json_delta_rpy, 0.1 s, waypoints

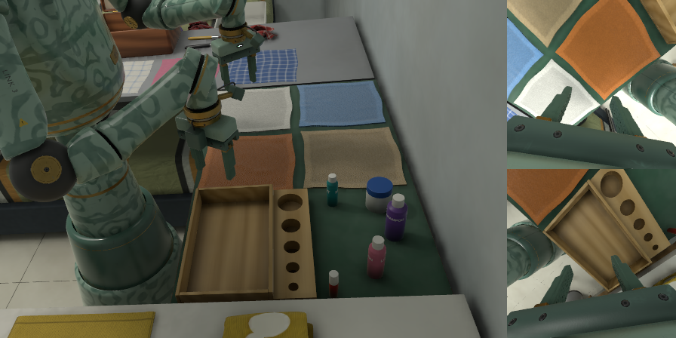R 326 -225 971, 0 0 -100, 79 -61 1, 64. L 406 122 970, -1 0 -100, -91 -41 1, 64. Base. Camera 387 -948 1537, 2 78 -63, 99 -10 -10

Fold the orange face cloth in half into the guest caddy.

{"right": {"position": {"x": 23.5, "y": 75.8, "z": 1.2}, "rotation": {"roll": 0.4, "pitch": 0.0, "yaw": 12.4}, "grip": 0.50}, "left": {"position": {"x": -0.6, "y": 9.9, "z": 0.1}, "rotation": {"roll": 0.1, "pitch": 0.0, "yaw": -14.6}, "grip": 0.50}}
